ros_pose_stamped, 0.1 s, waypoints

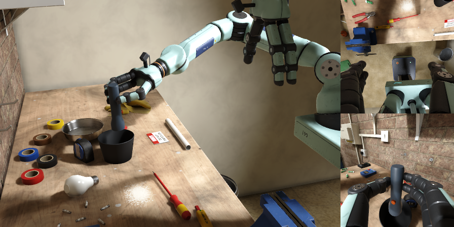R 843 -205 207, 82 53 -21, 54 -84 3, 24, tips 0 -25 175, 15 21 177, -15 22 178. L 520 115 355, 0 0 -100, 0 -100 0, 152, tips 0 92 177, 15 -91 178, -15 -91 178. Camera 961 927 610, -23 -90 -38, -97 26 -3
right_pose: {position: {x: 0.8432, y: -0.2055, z: 0.2074}, orientation: {x: -0.742, y: -0.230, z: -0.607, w: 0.167}}
right_gripper: {position: 0.0240}
right_thumb: {thumb_x: 0.0000, thumb_y: -0.0249, thumb_z: 0.1753}
right_index: {index_x: 0.0152, index_y: 0.0213, index_z: 0.1774}
right_middle: {middle_x: -0.0152, middle_y: 0.0218, middle_z: 0.1775}
left_pose: {position: {x: 0.5195, y: 0.1152, z: 0.3551}, orientation: {x: 1.000, y: 0.000, z: 0.000, w: 0.000}}
left_gripper: {position: 0.1523}
left_thumb: {thumb_x: 0.0000, thumb_y: 0.0921, thumb_z: 0.1765}
left_index: {index_x: 0.0152, index_y: -0.0907, index_z: 0.1780}
left_middle: {middle_x: -0.0152, middle_y: -0.0907, middle_z: 0.1780}

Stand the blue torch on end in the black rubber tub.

right_pose: {position: {x: 0.8482, y: -0.2092, z: 0.2062}, orientation: {x: -0.733, y: -0.210, z: -0.624, w: 0.173}}
right_gripper: {position: 0.0092}
right_thumb: {thumb_x: 0.0000, thumb_y: 0.0022, thumb_z: 0.1638}
right_index: {index_x: 0.0152, index_y: 0.0002, index_z: 0.1693}
right_middle: {middle_x: -0.0152, middle_y: -0.0001, middle_z: 0.1691}
left_pose: {position: {x: 0.5193, y: 0.1157, z: 0.3553}, orientation: {x: 1.000, y: 0.000, z: 0.000, w: 0.000}}
